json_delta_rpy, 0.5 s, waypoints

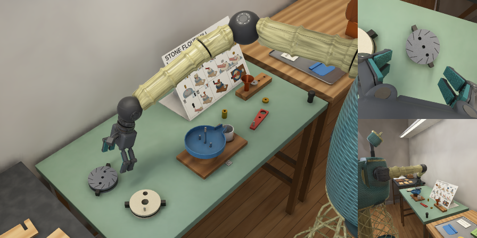R 877 217 83, 18 29 -94, 92 -38 6, 112. Base. Camera 116 1023 1299, 38 -62 -69, -87 -49 -3

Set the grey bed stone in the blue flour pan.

{"arm": {"position": {"x": 19.6, "y": 18.9, "z": -28.0}, "rotation": {"roll": 4.1, "pitch": 1.8, "yaw": 3.9}}}
